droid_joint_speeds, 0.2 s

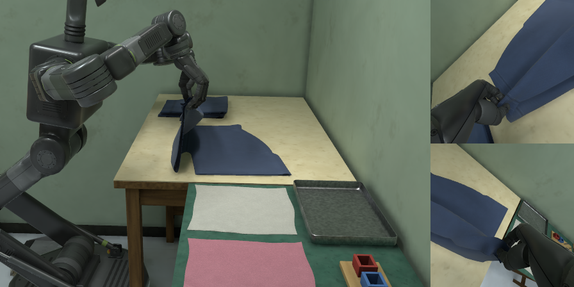R joints 116 55 -79 115 -89 97 -122, 439 -215 210, -26 0 -97, 96 3 -26, 0, tips 18 48 120, 16 62 126, 4 56 125, -13 51 122, -27 53 109. L joints 89 56 -65 128 76 -100 69, 407 202 104, -30 -1 -96, -95 -3 30, 0, tips 25 -48 121, 23 -63 127, 5 -49 123, -12 -50 122, -28 -52 109. Torso joints 190. Base. Camera 588 -1521 559, -5 94 -34, 100 6 2

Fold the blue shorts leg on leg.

[0.01, 0.20, 0.04, 0.16, 0.03, 0.05, 0.02, 1.00, 0.000, 0.000, 0.000, 0.000, 0.000, 0.000, 0.000, 0.000, 0.000, 0.000, 0.000, 0.000, 0.000, 0.000, 0.000, 0.04, -0.12, -0.05, 0.04, 0.01, -0.02, 0.08, 1.00, 0.000, 0.000, 0.000, 0.000, 0.000, 0.000, 0.000, 0.000, 0.000, 0.000, 0.000, 0.000, 0.000, 0.000, 0.000, 0.000, 0.033, 0.021, 0.07]
